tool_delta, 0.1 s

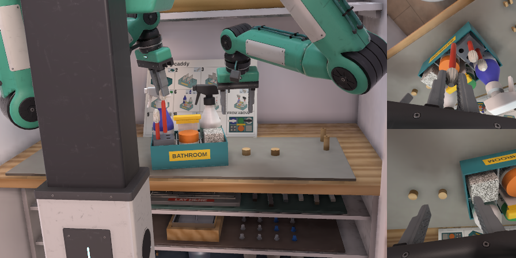R 110 305 1253, -1 96 26, -100 0 -2, 64. L -98 239 1234, 17 98 14, -62 0 79, 17. Base. Camera 1287, -1 28 96, 100 5 0

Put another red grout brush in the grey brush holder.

R499500501 L472522512502500507496
